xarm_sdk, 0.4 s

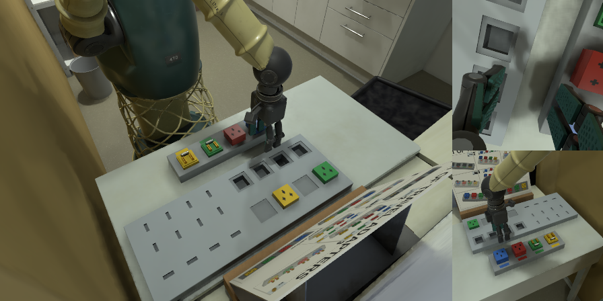R 650 56 94, -1 -1 -100, -100 3 1, 64. Camera 1062 -315 705, -55 32 -77, 55 84 -4
arm.set_servo_cartesian([650.0, 56.1, 93.7, 179.4, -0.6, -91.5])
arm.set_gripper_position(483)

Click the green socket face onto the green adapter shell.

arm.set_servo_cartesian([740.5, 103.5, 92.7, 179.7, 0.0, -92.1])
